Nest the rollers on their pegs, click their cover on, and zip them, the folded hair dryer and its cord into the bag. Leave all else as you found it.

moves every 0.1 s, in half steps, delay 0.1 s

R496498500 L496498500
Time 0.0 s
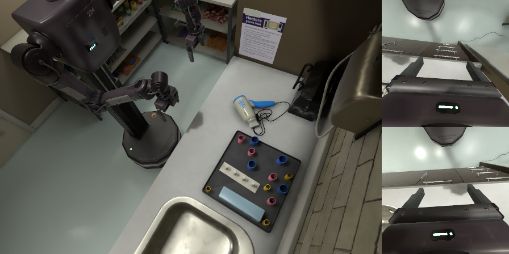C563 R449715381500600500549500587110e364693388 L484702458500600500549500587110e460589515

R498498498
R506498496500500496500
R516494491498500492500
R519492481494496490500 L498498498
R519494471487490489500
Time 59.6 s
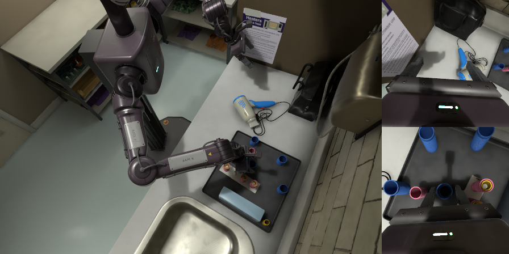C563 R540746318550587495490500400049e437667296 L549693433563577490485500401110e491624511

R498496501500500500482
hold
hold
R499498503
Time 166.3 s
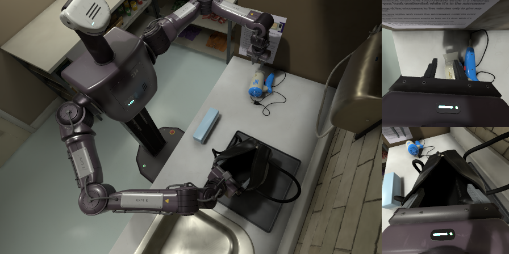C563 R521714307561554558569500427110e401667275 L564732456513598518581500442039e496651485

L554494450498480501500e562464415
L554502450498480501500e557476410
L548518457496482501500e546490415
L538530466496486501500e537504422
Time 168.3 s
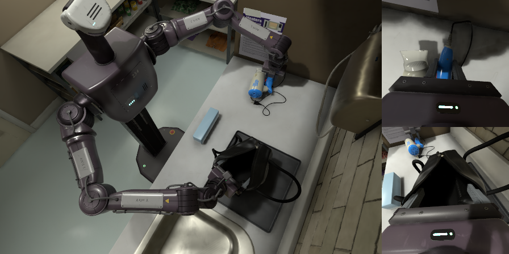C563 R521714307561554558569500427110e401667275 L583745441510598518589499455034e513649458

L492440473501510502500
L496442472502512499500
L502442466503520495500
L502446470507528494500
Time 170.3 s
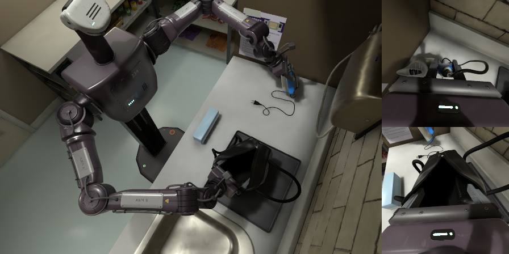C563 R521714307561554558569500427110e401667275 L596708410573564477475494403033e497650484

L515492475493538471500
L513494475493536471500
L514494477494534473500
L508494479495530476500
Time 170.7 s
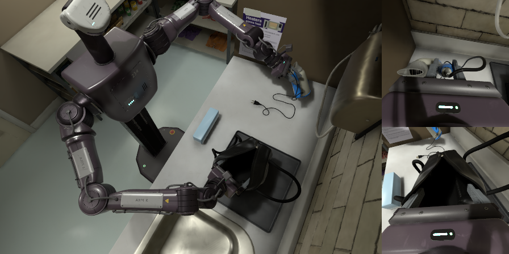C563 R521714307561554558569500427110e401667275 L600707405575549456451497413033e494652487

L502496487495518485500
L497496497
L498494499499502498500
hold
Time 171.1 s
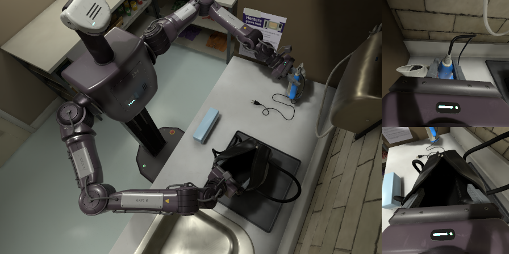C563 R521714307561554558569500427110e401667275 L601707403574541446442499419032e494653487

hold
hold
hold
hold
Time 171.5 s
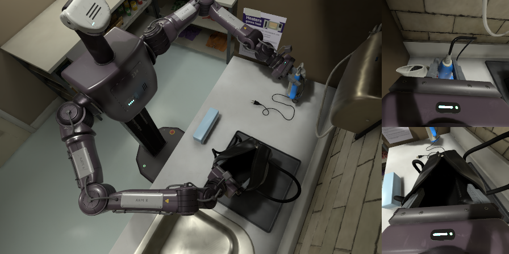C563 R521714307561554558569500427110e401667275 L602707403574541446441499419032e495653487

hold
hold
hold
hold
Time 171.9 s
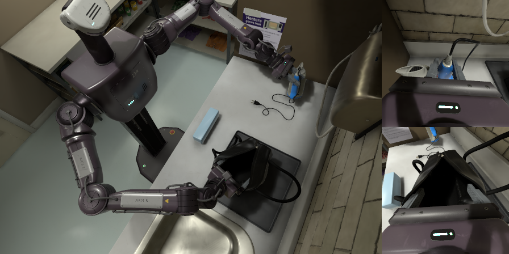C563 R521714307561554558569500427110e401667275 L601707403574541446441499419032e495653487

L496496499501500498500
hold
L494494502
hold
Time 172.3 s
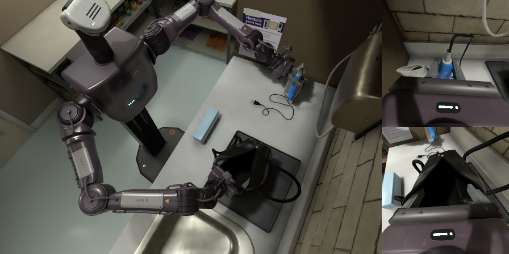C563 R521714306561554558569500427110e401667275 L601707403574541446441500419032e494653487

hold
hold
hold
hold
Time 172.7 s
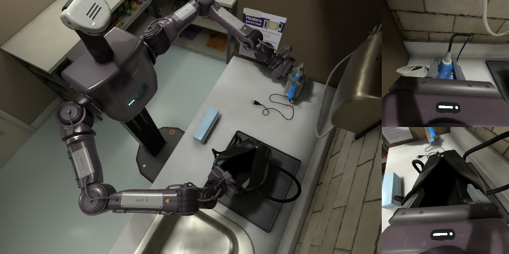C563 R521714307561554558569500427110e401667275 L601707403574541446441500419032e494653487

hold
L498498499492500486500
L499498498482500474500
L496502501478500469500e516512483
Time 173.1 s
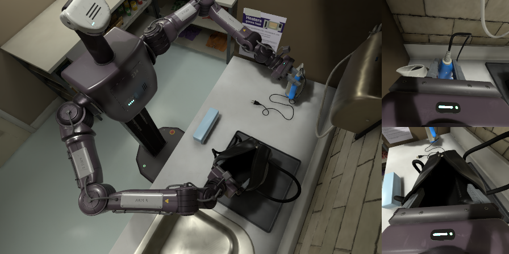C563 R521714306561554558569500427110e401667275 L602708403576533445441500419032e495653487

L494498500478500469500
Re507502504 L494498500478500469500e530522466
Re507494504 L490498501479500471500
L484516509482500474500
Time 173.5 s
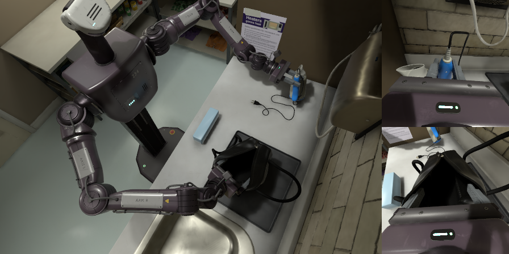C563 R521713307561554558569500427110e401668275 L602707403581507442441500419032e498656483

L480520510485500479500
L477518513490500486500e512534478
L470520517494500493500e500528494
L465530523
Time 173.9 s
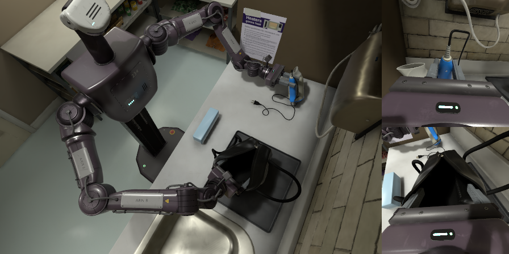C563 R521714306561554558569500427110e401667275 L598711405580489442441500419032e503662476

L470534524
L471540523
L471544523504500505500
L474532518
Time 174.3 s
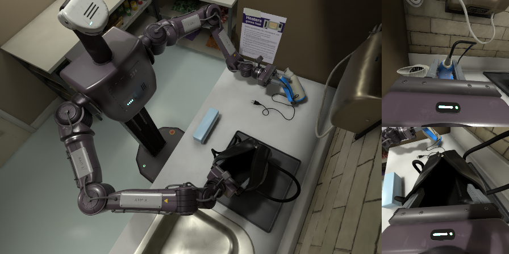C563 R520714307561554558569500427110e402667275 L591717411580488442441500419032e501665478

L472528517
L473526514
L475524514503500503500
L477524513
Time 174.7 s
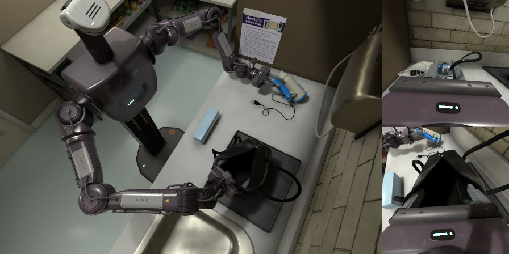C563 R521714306561554558569500427110e402667275 L586723414581489442442500419031e501667478

L477522513
L486514508
hold
hold
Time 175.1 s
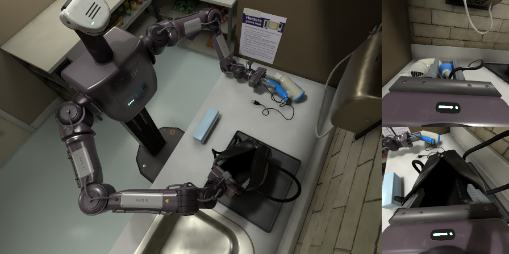C563 R521714306561554558569500427110e401667275 L582727416580490441441500419031e500668477

hold
hold
L495514504504500505500
L491528505507500508500
L489536505508498512500
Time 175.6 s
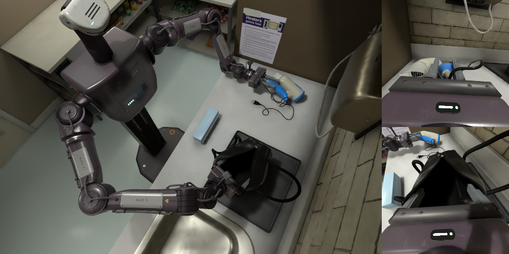C563 R521714307561554558569500427110e402667275 L582729417580491441441500419031e500669477

L489536505508498514500
L491538505511500516500
L495540506513498517500
L497540505514498519500
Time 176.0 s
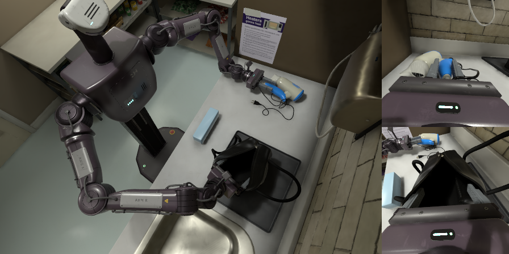C563 R520713306561554558569500427110e402667275 L580735418580499441441500420029e500669478

L497534503511498517517
L494522502508498514500
hold
hold
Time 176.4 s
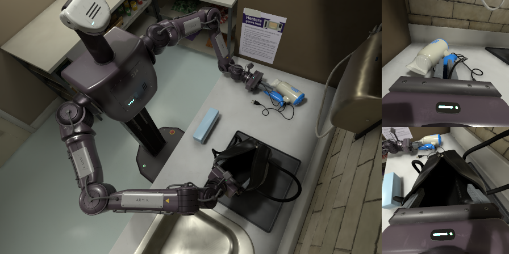C563 R521714307561555558569500427110e402667275 L580741418581509442441500419009e499667479

L498496499
hold
hold
hold
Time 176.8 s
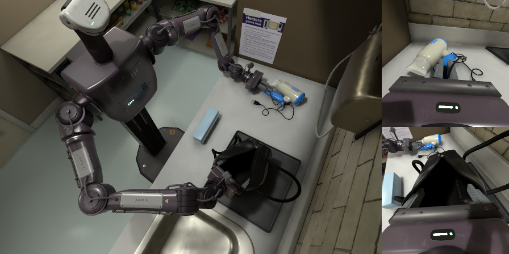C563 R521714306561554558569500427110e402667275 L580741418581510442442500419019e499667480

hold
hold
L494496502502500501500
L483494513507500510500
